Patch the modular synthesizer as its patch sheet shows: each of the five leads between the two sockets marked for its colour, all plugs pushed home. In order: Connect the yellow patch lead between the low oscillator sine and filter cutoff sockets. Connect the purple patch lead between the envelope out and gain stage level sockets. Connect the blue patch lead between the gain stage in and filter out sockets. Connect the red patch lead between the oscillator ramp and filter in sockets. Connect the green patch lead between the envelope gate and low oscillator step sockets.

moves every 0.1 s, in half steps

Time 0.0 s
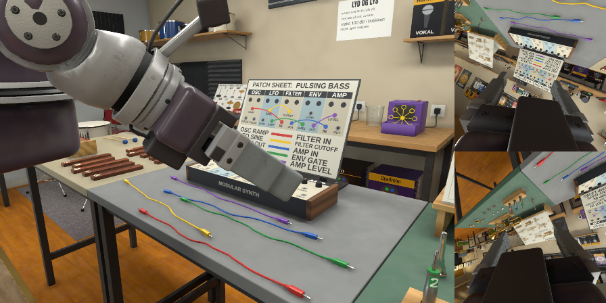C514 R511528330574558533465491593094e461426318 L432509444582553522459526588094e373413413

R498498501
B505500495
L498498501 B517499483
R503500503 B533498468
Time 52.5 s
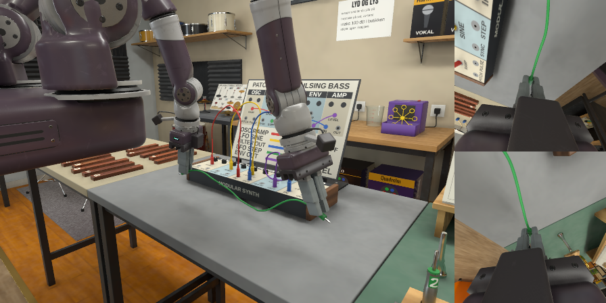C514 R544570395527595488586482548009e507452387 L470569464495598518457514411009e449452443

R458460571559532513500 L515458517487466445500
R456466577559530513500 L518466516489466443500
R453472580557528514500 L519474518489466443500
R453478583559528515500e492494494 L524480518491468443500e475498516
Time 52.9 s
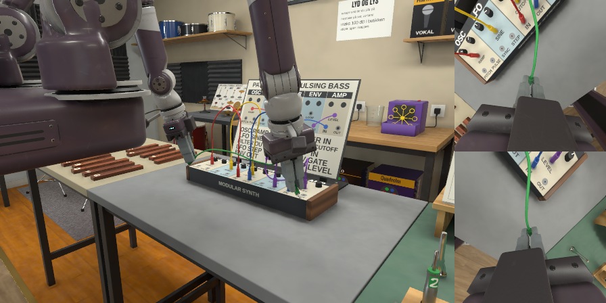C514 R535563412519595524595476518009e504443384 L475562468533594512489517402009e436444448

R454484588559530515500 L528486519491468443500
R458490594558530517500 L530492523491468443500
R460496598558530517500 L536496525493466441500
R462504605559532515500 L545504527495464441500
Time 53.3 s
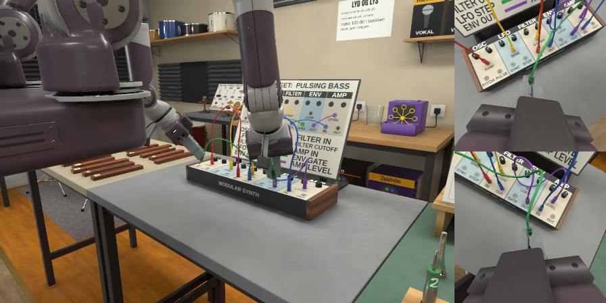C514 R526562433518580557598487487009e501448386 L483561474565573520520509402009e433450454

R468510607557532511500 L549510528497466445500
R478518607547526508500 L555520530500474457500
R487526601535520504500 L561530532502480468500
R496528580519510502500 L555532527501488483500
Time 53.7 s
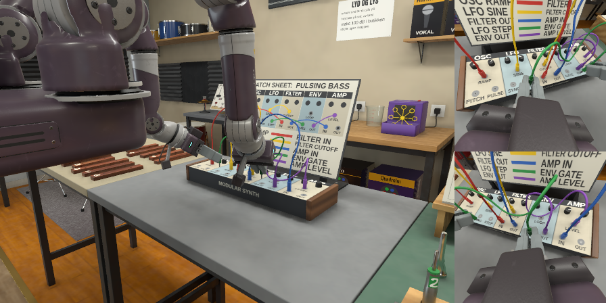C514 R522568455525562575595500468009e497463398 L496566481579552533538500408008e439467456

R502522550507504501500 L538526517
R502512524 L519514505
R498502506501500498500
hold
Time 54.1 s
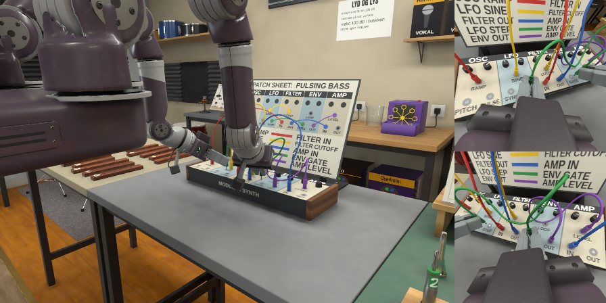C514 R523570460526560575594500467009e496468401 L500569483579552533539500408008e441472456

hold
hold
hold
L501500498
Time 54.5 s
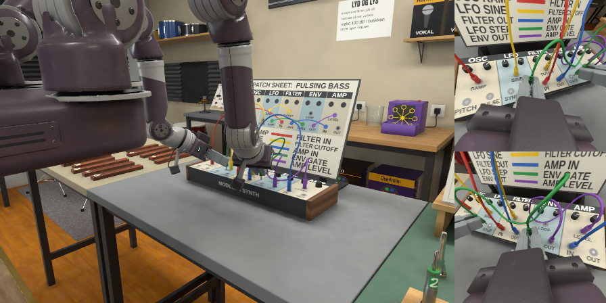C514 R523570460526560575595500467009e496468401 L500569483579552533539500408008e441472456

hold
hold
hold
R502504501 L500504497
R504512501 L500510497
